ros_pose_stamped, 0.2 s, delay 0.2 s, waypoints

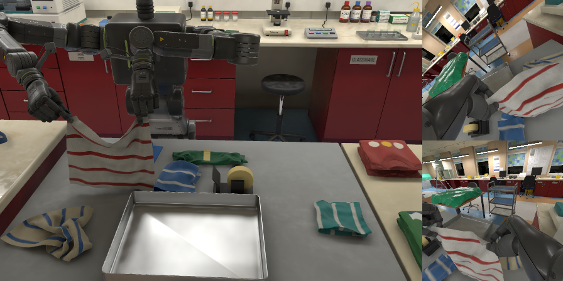R 534 -128 1072, 5 67 -74, 98 11 16, 0, tips 14 39 125, 17 51 126, 6 45 63, -10 43 56, -22 42 51. L 509 67 1057, 6 0 -100, -98 -17 -6, 0, tips 16 -40 123, 17 -54 124, 7 -45 63, -10 -43 56, -22 -42 51. Base. Camera 1402 302 1520, -86 -4 -51, -4 100 0
right_pose: {position: {x: 0.5340, y: -0.1283, z: 1.0717}, orientation: {x: -0.602, y: -0.712, z: -0.291, w: 0.212}}
right_gripper: {position: 0.0000}
right_thumb: {thumb_x: 0.0144, thumb_y: 0.0394, thumb_z: 0.1254}
right_index: {index_x: 0.0167, index_y: 0.0514, index_z: 0.1256}
right_middle: {middle_x: 0.0063, middle_y: 0.0448, middle_z: 0.0626}
right_ring: {ring_x: -0.0099, ring_y: 0.0428, ring_z: 0.0558}
right_little: {little_x: -0.0217, little_y: 0.0416, little_z: 0.0510}
left_pose: {position: {x: 0.5093, y: 0.0666, z: 1.0574}, orientation: {x: -0.766, y: 0.642, z: -0.022, w: 0.019}}
left_gripper: {position: 0.0000}
left_thumb: {thumb_x: 0.0158, thumb_y: -0.0399, thumb_z: 0.1228}
left_index: {index_x: 0.0168, index_y: -0.0537, index_z: 0.1238}
left_middle: {middle_x: 0.0065, middle_y: -0.0450, middle_z: 0.0628}
left_ring: {ring_x: -0.0102, ring_y: -0.0430, ring_z: 0.0559}
left_little: {little_x: -0.0220, little_y: -0.0422, little_z: 0.0509}
base: {forward: 0.0000, left: 0.0000, turn_left: 0.000}

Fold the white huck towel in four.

right_pose: {position: {x: 0.5280, y: -0.1036, z: 1.1017}, orientation: {x: -0.613, y: -0.678, z: -0.317, w: 0.253}}
right_thumb: {thumb_x: 0.0161, thumb_y: 0.0562, thumb_z: 0.1196}
right_index: {index_x: 0.0192, index_y: 0.0373, index_z: 0.1204}
right_middle: {middle_x: 0.0063, middle_y: 0.0448, middle_z: 0.0630}
right_ring: {ring_x: -0.0103, ring_y: 0.0424, ring_z: 0.0558}
right_little: {little_x: -0.0211, little_y: 0.0406, little_z: 0.0517}
left_pose: {position: {x: 0.5177, y: 0.1070, z: 1.0974}, orientation: {x: -0.745, y: 0.664, z: -0.044, w: 0.044}}
left_thumb: {thumb_x: 0.0168, thumb_y: -0.0480, thumb_z: 0.1199}
left_index: {index_x: 0.0179, index_y: -0.0473, index_z: 0.1216}
left_middle: {middle_x: 0.0065, middle_y: -0.0450, middle_z: 0.0626}
left_ring: {ring_x: -0.0107, ring_y: -0.0428, ring_z: 0.0552}
left_little: {little_x: -0.0214, little_y: -0.0415, little_z: 0.0515}
base: {forward: -0.0002, left: -0.0001, turn_left: 0.000}
